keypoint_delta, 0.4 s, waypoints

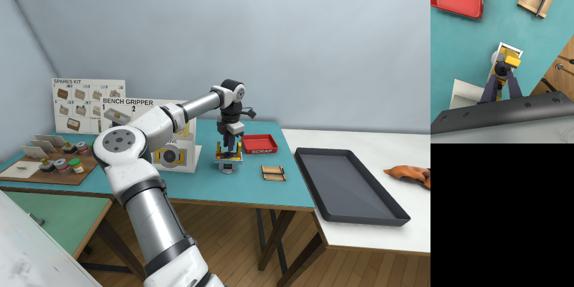R 53 415 524, -1 100 0, 50 0 -86, 22. Base. Camera 1389, 0 61 79, 100 0 0

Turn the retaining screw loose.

R503531498
